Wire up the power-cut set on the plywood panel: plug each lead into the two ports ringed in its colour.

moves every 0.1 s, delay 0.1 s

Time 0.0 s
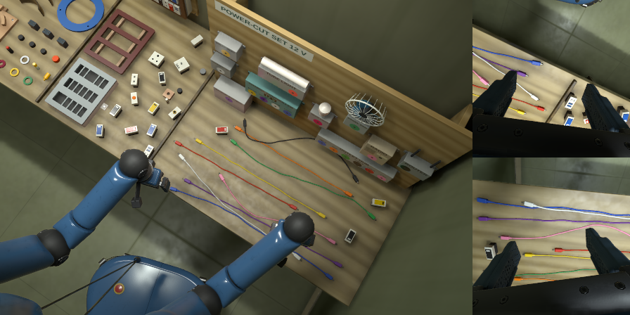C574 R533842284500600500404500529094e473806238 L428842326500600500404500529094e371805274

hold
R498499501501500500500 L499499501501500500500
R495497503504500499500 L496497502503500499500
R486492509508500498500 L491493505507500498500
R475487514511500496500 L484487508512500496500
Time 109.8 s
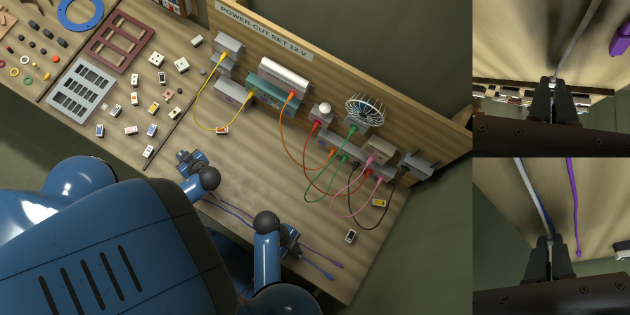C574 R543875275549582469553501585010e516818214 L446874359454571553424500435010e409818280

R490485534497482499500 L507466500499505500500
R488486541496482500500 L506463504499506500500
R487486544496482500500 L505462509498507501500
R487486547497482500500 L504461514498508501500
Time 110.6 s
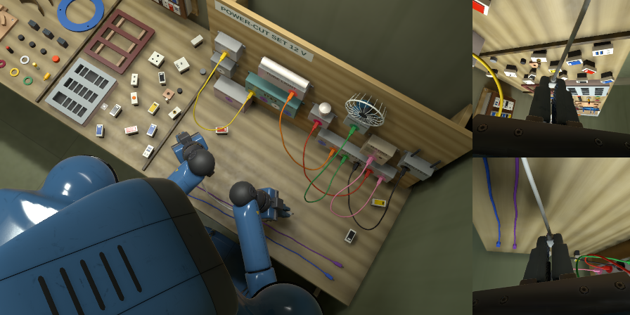C574 R533863311562578492500509600010e514820239 L450842368469575558412499453010e414819281

R486486544497482499500 L501470532499512492500
R487486543497482499500 L503476532499513490500
R487487541497483500500 L504481531500514489500
R487487538498484500500 L505486528501514488500
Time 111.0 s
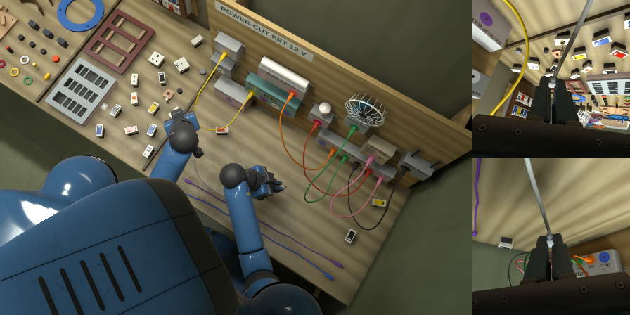C574 R527857330563578506473515595010e511818251 L451830382490579560405511470010e421820286

R488487535498485499500 L507492524501513487500
R488488532498486499500 L509497521501513486500
R489489531499487500500 L511500519501513486500
R490489531499487500500 L513504516501513487500
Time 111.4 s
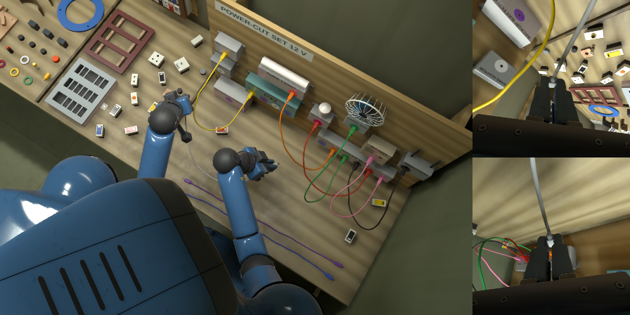C574 R523852344561578515455518588010e508816258 L454827391515578560405527488010e423820289

R490490530498488499500 L514506514501513487500
R490491529498488499500 L515508512501513487500
R491491528498488500500 L516510511502513487500
R493491527498488500500 L517511510502514487500
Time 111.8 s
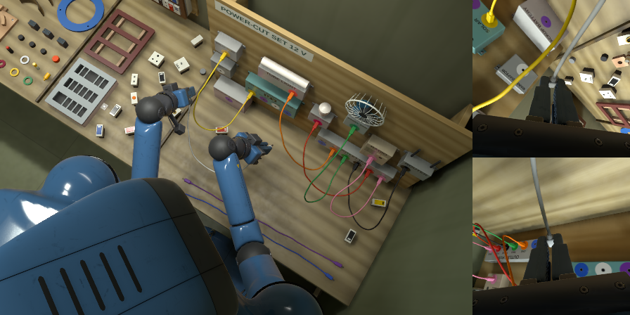C574 R518848359558578525438521575010e505813269 L461830398545571555413548509010e424820294

R494492527499488499500 L517511509502514487500
R496494525499489499500 L517511508501514487500
R498495523498489500500 L516510508501514488500
R500496520498489500500 L514507509501514489500
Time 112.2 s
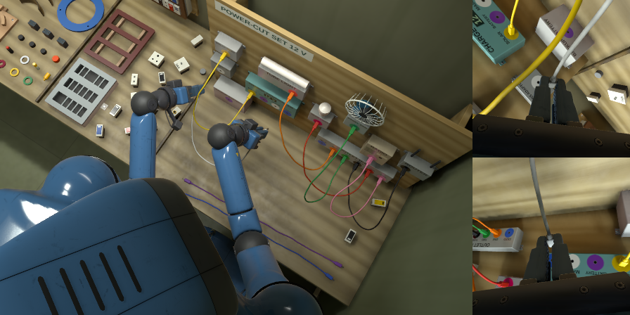C574 R516845370553578533426524563010e505810275 L468835402568559544428563527010e424820300

R502497516499490500500 L512505510501513491500
R505498513499493500500 L510502511501508494500
R507499511 L508500510
R505500506 L505499506
